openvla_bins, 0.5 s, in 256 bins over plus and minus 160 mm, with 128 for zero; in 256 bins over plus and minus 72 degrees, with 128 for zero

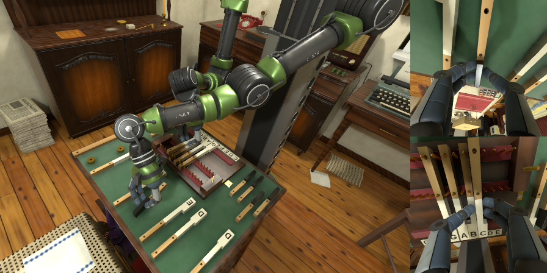R -65 15 817, -20 70 69, -69 -60 41, 13, tips 0 -14 144, 12 16 146, -12 15 146. L -182 194 640, -22 83 51, 84 42 -33, 9, tips 0 14 147, 12 -12 148, -12 -12 148. Base. Camera 1397, 11 -74 -66

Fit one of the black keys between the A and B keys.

99 91 154 123 128 127 40 128 124 129 128 129 128 128 129 128 118 112 114 128 116 128 0 128 106 113 128 147 118 128 144 118 128 128 128
